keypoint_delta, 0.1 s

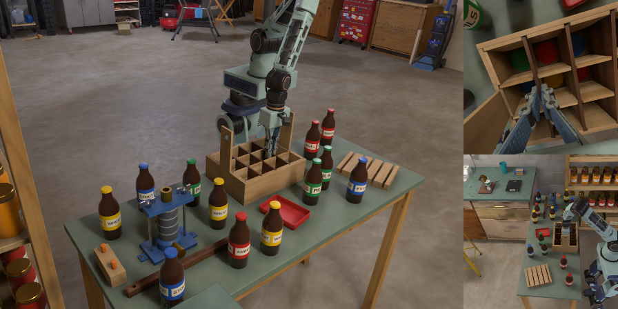R 176 692 1253, 0 100 1, -79 0 -62, 5. Base. Camera 779, 2 49 87, 100 -5 0

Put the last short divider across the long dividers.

R501500500516500512484500487 B500500500
